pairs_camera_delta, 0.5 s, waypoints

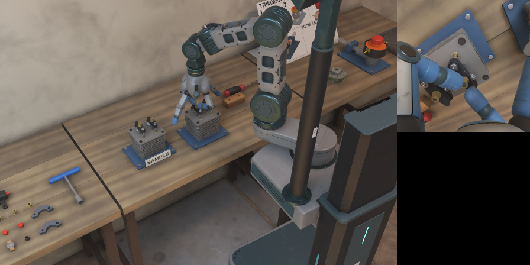R -7 -87 1716, 2 75 66, -72 -45 53, 11, tips 0 -15 127, 113 0 147, 0 15 127, -114 0 147. Base. Camera 2018, -2 -75 -66

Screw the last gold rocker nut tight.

position x=+0 y=+0 z=+0 rotation rx=-1.2 ry=-48.3 rz=-42.4 grip=+1 thumb thumb_x=+0 thumb_y=+1 thumb_z=+0 index index_x=+10 index_y=+0 index_z=-8 middle middle_x=+0 middle_y=+0 middle_z=+0 ring ring_x=-9 ring_y=+0 ring_z=-7 | base forward=+0 left=+0 turn_left=+0.0
